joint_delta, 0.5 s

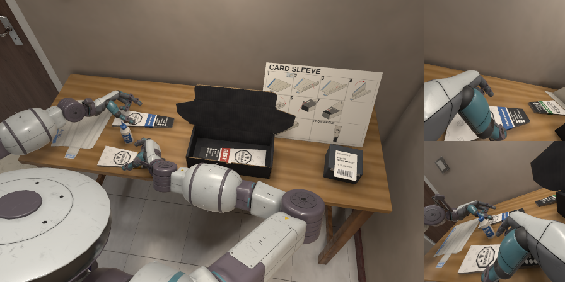R joints 99 27 -99 118 9 -42 136, 577 246 51, -12 81 -57, 99 14 -2, 63, tips 22 1 154, 21 115 155, 9 54 93. L joints 56 68 -38 100 88 -24 44, 770 351 58, 21 -78 -59, -97 -26 0, 57, tips 22 -5 153, 21 -110 155, 9 -54 93. Torso joints 401. Base. Camera 73 -336 1082, 53 25 -81, 39 -92 -3

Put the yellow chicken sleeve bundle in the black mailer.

R487485493469484525499500t500500500i500500500m500500500 L501500500501498499503501t501501500i500500500m500499499 B500500500
